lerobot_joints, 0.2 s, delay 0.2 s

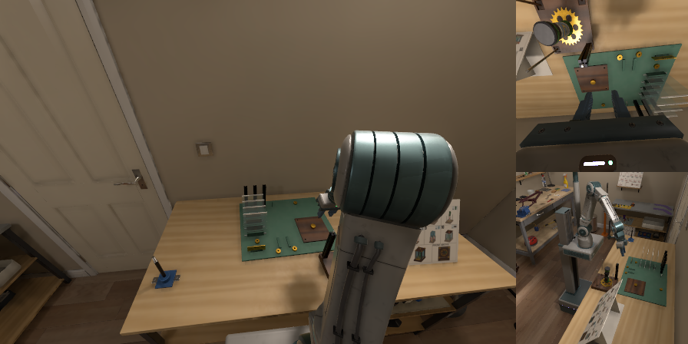R joints -5 10 -34 121 23 38 -46, 470 -170 289, 28 1 -96, -2 100 0, 35. Torso joints 600. Base. Camera 11 142 811, 83 -7 -55, -9 -100 0
{"j1.pos": -4.5, "j2.pos": 10.4, "j3.pos": -33.9, "j4.pos": 121.3, "j5.pos": 23.0, "j6.pos": 37.9, "j7.pos": -46.1, "grip.pos": 32, "t1.pos": 599.6, "forward.pos": 0.0, "left.pos": 0.0, "turn_left.pos": 0.0}

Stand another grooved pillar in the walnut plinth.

{"j1.pos": -14.0, "j2.pos": 16.6, "j3.pos": -30.4, "j4.pos": 113.2, "j5.pos": 21.4, "j6.pos": 38.5, "j7.pos": -30.8, "grip.pos": 32, "t1.pos": 599.1, "forward.pos": 0.0, "left.pos": 0.0, "turn_left.pos": 0.0}
